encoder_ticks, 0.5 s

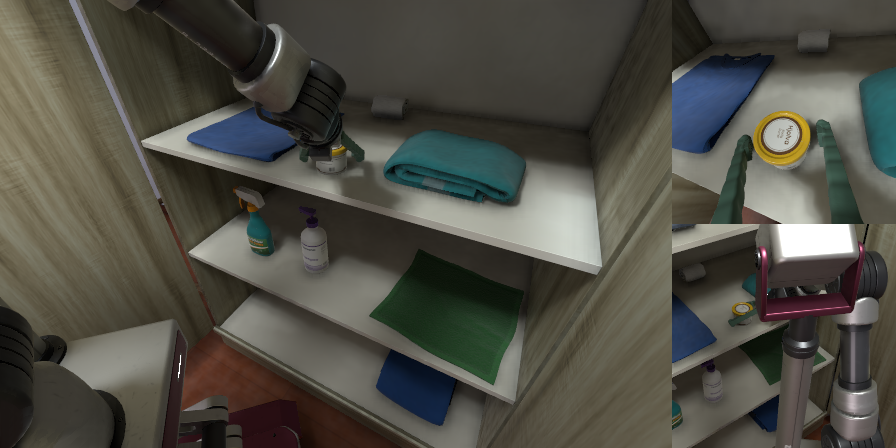R joints -22 16 1 117 80 34 67, 496 349 407, 27 72 -64, 94 -34 1, 96. Torso joints 8. Camera 356 -238 693, 19 77 -61, 96 -26 -4
1799,2228,2058,3379,2953,2439,2816,96,8

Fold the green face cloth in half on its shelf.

1846,2165,2033,3437,2917,2495,2805,96,8
